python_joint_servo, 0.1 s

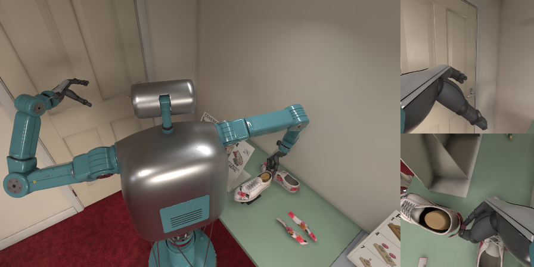R joints 43 106 -104 83 -39 58 132, 40 -561 104, -71 41 -58, 68 18 -71, 4, tips 15 34 124, 15 62 125, 7 44 68. L joints 34 68 24 126 99 -68 52, 397 275 563, 28 -76 -59, -91 -2 -41, 96, tips 15 12 123, 21 -106 124, 4 -106 125. Torso joints 349. Base. Camera -525 97 1038, 71 -27 -65, -34 -94 2
right.servo_j([0.743, 1.858, -1.812, 1.446, -0.672, 1.011, 2.300])
right.gripper.move(0.004)
right.move_thumb(0.015, 0.034, 0.124)
right.move_index(0.015, 0.062, 0.125)
right.move_middle(0.007, 0.044, 0.068)
left.servo_j([0.597, 1.186, 0.416, 2.204, 1.722, -1.183, 0.904])
left.gripper.move(0.096)
left.move_thumb(0.015, 0.012, 0.123)
left.move_index(0.021, -0.106, 0.124)
left.move_middle(0.004, -0.106, 0.125)
torso.move(0.349)
base.move(0.000, 0.000, 0.000)

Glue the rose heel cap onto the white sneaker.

right.servo_j([0.804, 1.886, -1.859, 1.472, -0.675, 0.992, 2.280])
right.gripper.move(0.000)
right.move_thumb(0.015, 0.038, 0.123)
right.move_index(0.015, 0.058, 0.124)
right.move_middle(0.007, 0.044, 0.069)
left.servo_j([0.594, 1.184, 0.420, 2.205, 1.721, -1.185, 0.903])
